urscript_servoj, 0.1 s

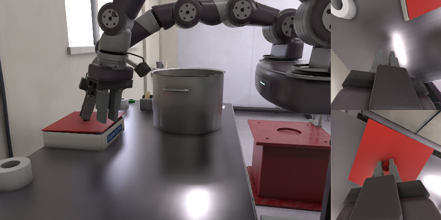R joints -13 72 7 41 12 39 -29, 683 -14 80, 32 21 -93, 57 -82 1, 21. L joints 0 39 8 99 1 26 -33, 521 184 139, 16 -1 -99, -52 -85 -8, 22. Torso joints 831. Base. Camera 268 770 315, 18 -95 -25, -98 -19 -1
servoj([-0.2290, 1.2650, 0.1245, 0.7134, 0.2069, 0.6810, -0.5140]) # right
rq_move(198) # right
servoj([-0.0076, 0.6772, 0.1317, 1.7196, 0.0185, 0.4504, -0.5681]) # left
rq_move(195) # left
set_torso([0.831])
set_base([0.000, 0.000, 0.0000])

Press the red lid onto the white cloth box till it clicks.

servoj([-0.2336, 1.2977, 0.1015, 0.6786, 0.1990, 0.7028, -0.5003]) # right
rq_move(255) # right
set_base([0.000, 0.000, -0.0001])
